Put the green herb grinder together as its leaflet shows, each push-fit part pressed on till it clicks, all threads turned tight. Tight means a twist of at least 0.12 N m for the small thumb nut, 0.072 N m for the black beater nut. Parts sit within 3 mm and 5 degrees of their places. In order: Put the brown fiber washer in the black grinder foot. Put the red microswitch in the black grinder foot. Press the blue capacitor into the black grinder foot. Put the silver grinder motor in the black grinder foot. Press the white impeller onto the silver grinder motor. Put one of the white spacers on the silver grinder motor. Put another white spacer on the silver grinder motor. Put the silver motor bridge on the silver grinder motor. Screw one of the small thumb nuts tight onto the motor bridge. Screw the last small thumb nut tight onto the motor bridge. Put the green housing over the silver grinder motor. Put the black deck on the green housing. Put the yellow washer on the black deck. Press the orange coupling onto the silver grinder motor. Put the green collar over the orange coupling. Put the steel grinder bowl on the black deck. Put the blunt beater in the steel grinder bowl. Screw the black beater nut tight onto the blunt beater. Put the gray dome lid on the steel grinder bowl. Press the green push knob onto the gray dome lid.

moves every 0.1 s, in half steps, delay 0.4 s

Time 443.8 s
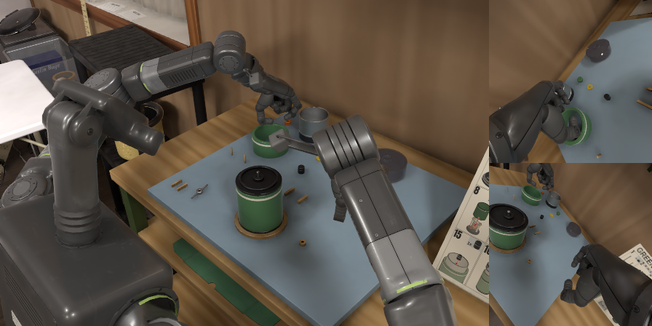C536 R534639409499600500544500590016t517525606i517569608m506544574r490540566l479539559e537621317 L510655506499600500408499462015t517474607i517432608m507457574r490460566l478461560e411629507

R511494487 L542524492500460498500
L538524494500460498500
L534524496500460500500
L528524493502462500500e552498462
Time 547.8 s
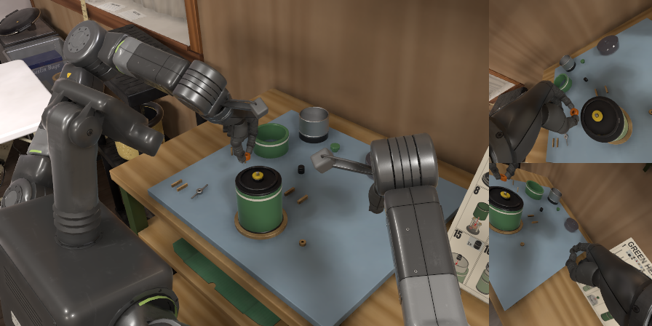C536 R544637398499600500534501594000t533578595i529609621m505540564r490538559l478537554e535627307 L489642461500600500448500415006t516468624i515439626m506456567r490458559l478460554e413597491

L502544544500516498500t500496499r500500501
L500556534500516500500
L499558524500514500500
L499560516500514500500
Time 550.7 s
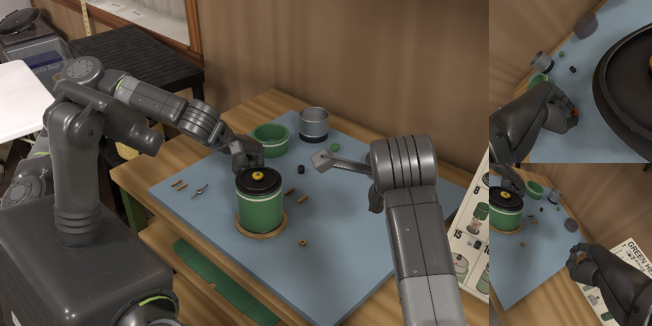C536 R544637398499600500534501594000t533578595i529609621m505540564r490538559l478537554e535627307 L490676481500600500420500440006t514468624i516440625m506456567r490458560l478460554e401621507

Li500505499
Lt500498499i500502499
Lt500501500i501500500
Lt500501500i500499500
Lt500501500i500498500
Lt500502500i499497500
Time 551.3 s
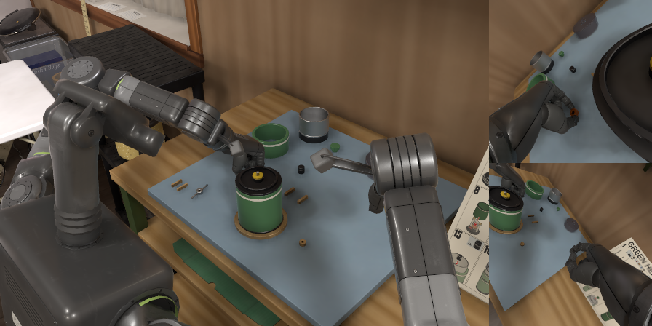C536 R544637398499600500534501594000t533578595i529609621m505540564r490538559l478537554e535627307 L490676481500600500420500440006t514468624i516440625m506456566r490458559l478460553e401621507

Lt500504500i499496500
hold
Li500498500
hold
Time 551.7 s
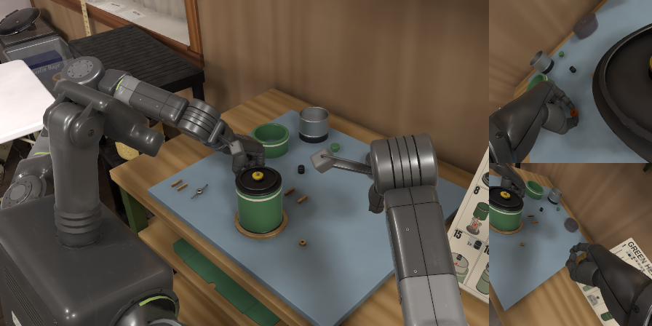C536 R544637398499600500534501594000t533578595i529609621m505540564r490538559l478537554e535627307 L490676481500600500420500440008t514470624i516439625m506456566r490458559l478460553e401621507

hold
L498488500
L498474500
L498472500i500499500m500500502r500500502l500500502
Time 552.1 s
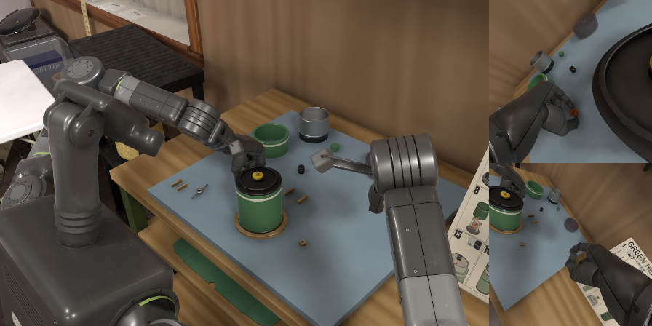C536 R544637398499600500534501594000t533578595i529609621m505540564r490538559l478537554e535627307 L490676481500600500420500440013t514473624i515435625m506456566r490458559l478460553e401621507

Lt501500500m500499503
L496496500i500499500m500499504
Lm500500502r500500502l500500502
Lm500500502
Li500499500m500501503r500500502
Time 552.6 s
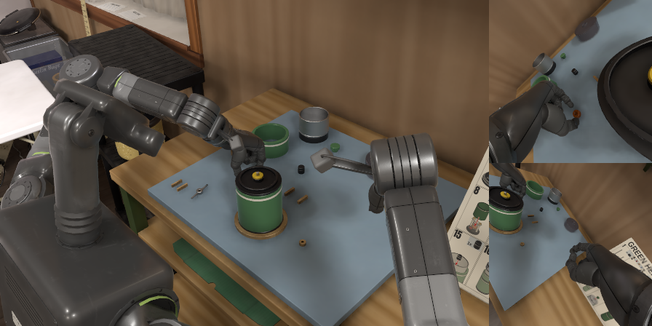C536 R544637398499600500534501594000t533578595i529609621m505540564r490538559l478537554e535627307 L490672481500600500420500440014t514474624i515434625m506456567r490459560l478460554e401620506

Lt500506502i500492502m499501510r500500502
Lt500519502i501480502m499497527r500500502
Lt500530500i505470500m498473545l501500501
Lt500531497i505472497m499448541r500500501
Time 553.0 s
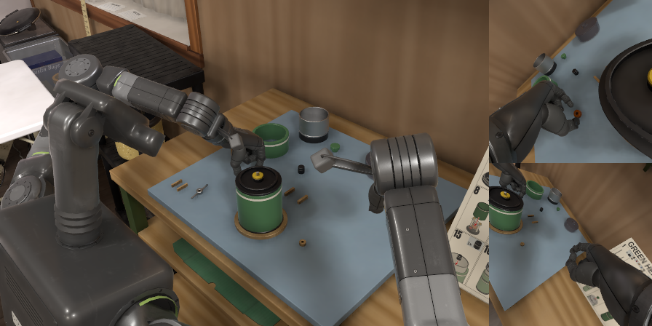C536 R544637398499600500534501594000t533578595i529609621m505540564r490538559l478537554e535627307 L490672481500600500420500440014t515473624i516433625m506456571r490459562l478460557e401620506

Li507482497m499449525r500501501l501500501
Lm503464506l500500501
Lm502483499r500501501
Ll500501501
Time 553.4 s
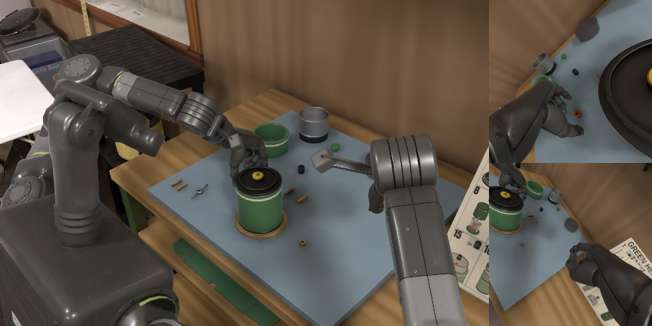C536 R544637398499600500534501594000t533578595i529609621m505540564r490538559l478537554e535627307 L490672481500600500420500440072t515503625i519402626m504430620r490459564l478460558e401620506

Lt500497501i500507501m500503499l501501501
L498494500500498500500t500491501i500512501m500511500
L498492500t500489501i500514500m500513500
L498488498500496500500t500488500i500511500m500513500
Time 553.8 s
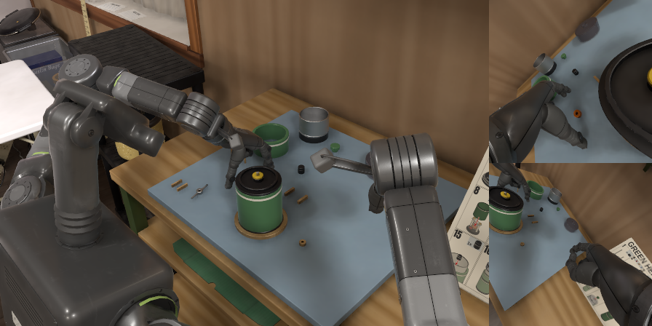C536 R544637398499600500534501594000t533578595i529609621m505540564r490538559l478537554e535627307 L490672481500600500420500440096t515512623i524394624m506395625r490460565l478460558e401620506

L498488498t500489500i500512500m500512500
L498486500500496500500t500488500i500513500m500512500
L498486500500496500500t500487500i500512500m500512500
L498486500500496498500t500489500i500512500m500512500
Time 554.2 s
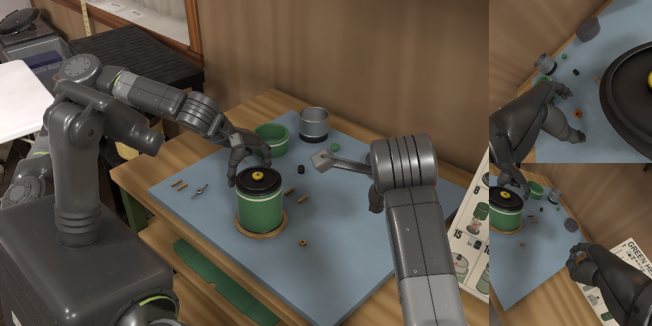C536 R544637398499600500534501594000t533578595i529609621m505540564r490538559l478537554e535627307 L490671481500600500420500440079t515502625i524409625m506406625r490460566l479461559e401620506

L498488500500496498500t500490500i500505500m500512500
L498490500500496500500t500490500i500505500m500505500
L498490498500496500500t500499500i500501500
L498492498500494500500t502486497i499510498m500507498r500500499l500500499
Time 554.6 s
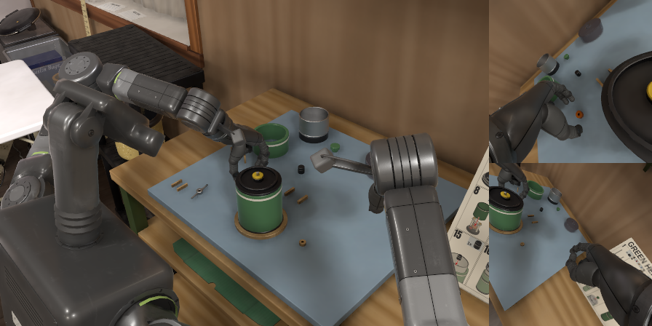C536 R544637398499600500534501594000t533578595i529609621m505540564r490538559l478537554e535627307 L490669481500600500422500437049t515486624i524424625m506422625r490460566l479461559e402618506

L498496500500494500500t500498500i500502500m500502500r500500501l500500501
L498500500t501486497i499506499m500506499r500500499l500500499
L498504500500498500500t499503501i500497501m500498501r500499500l500500501
L496508500r500500501
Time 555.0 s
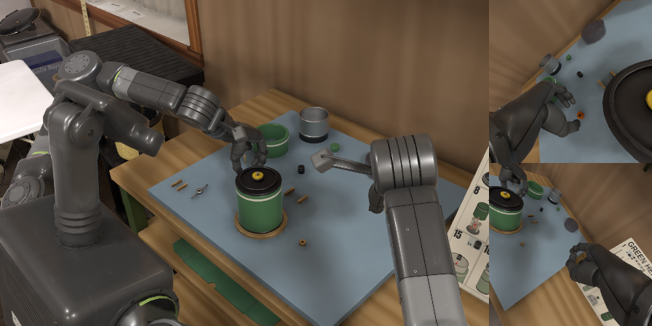C536 R544637398499600500534501594000t533578595i529609621m505540564r490538559l478537554e535627307 L490667481500600500424500434030t515476624i524432625m506431625r490460566l479461559e402617505

L496508500r500500501
L498506500
L498506500
L498504500
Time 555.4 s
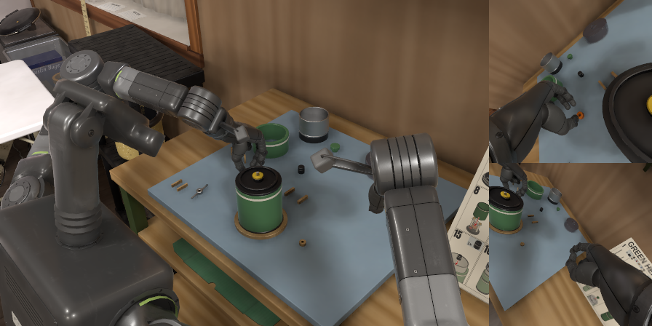C536 R544637398499600500534501594000t533578595i529609621m505540564r490538559l478537554e535627307 L490668481500600500426500433024t515472624i523433625m506433625r490460566l479461560e403617505

L498504500
L498502500
L498502500
L498500500
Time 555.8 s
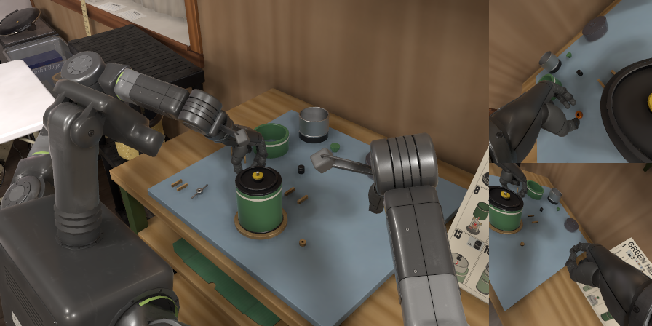C536 R544637398499600500534501594000t533578595i529609621m505540564r490538559l478537554e535627307 L490669481500600500426500433027t514474624i523432625m506432625r490460566l479461560e403618505

L498500500
L496500500
hold
hold
